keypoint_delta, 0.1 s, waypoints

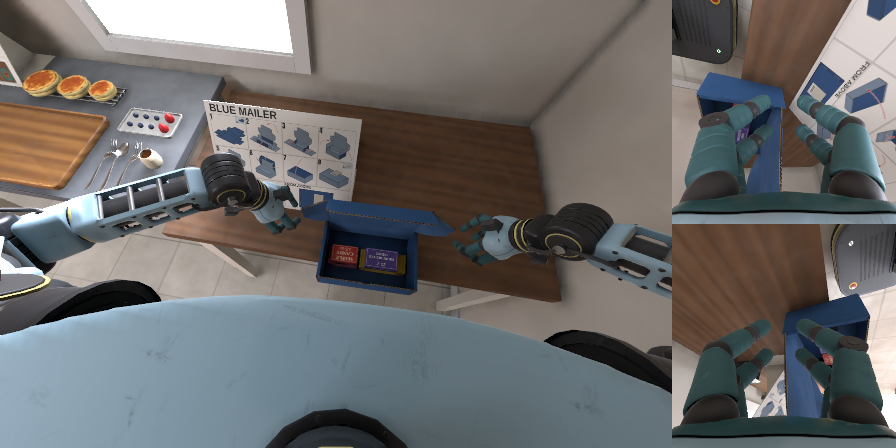R 310 559 207, -23 93 28, -52 13 -84, 25, tips 19 -21 131, 19 21 131, -19 21 131, -19 -21 131. L -117 558 276, 29 94 19, -20 -13 97, 26, tips 19 21 131, 19 -21 131, -19 -21 131, -19 22 131. Base. Head 6 66. Camera 1519, 0 91 41, 100 0 0

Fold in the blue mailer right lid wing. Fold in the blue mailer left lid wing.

R469498517501501503497501495t500500500i500500500m500501500r500500500 L527498505499500504501501495t500500500i500500499m500500500r500500499 B500500500 E500497
